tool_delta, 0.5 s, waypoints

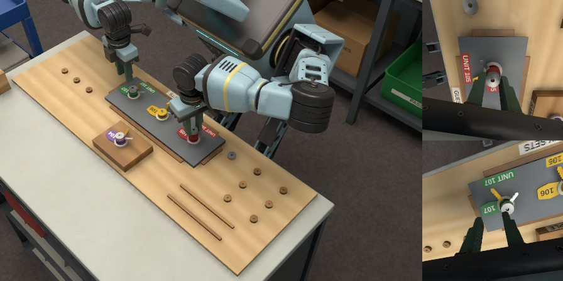R -260 1002 1115, 0 100 0, 67 0 -74, 33. L -51 1022 915, 0 100 0, -84 0 -55, 24. Base. Camera 1097, 0 76 65, 100 0 0

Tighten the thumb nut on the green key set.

R501530510500500444500 L500500500500500500494
